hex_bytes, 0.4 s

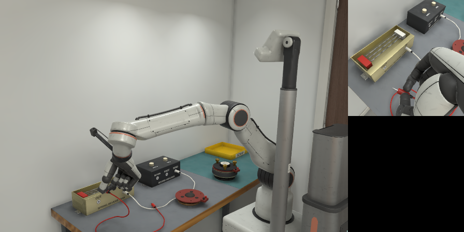R -246 499 1029, -48 88 -5, 37 26 89, 0, tips 25 52 155, 26 77 157, 9 64 89, -14 61 79, -32 60 72. Camera 1489, 0 20 98, 100 -1 0

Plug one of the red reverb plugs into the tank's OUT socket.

6FDA4A98A6BF7AEAD5FF1800800800800800800800800800800800800800800800
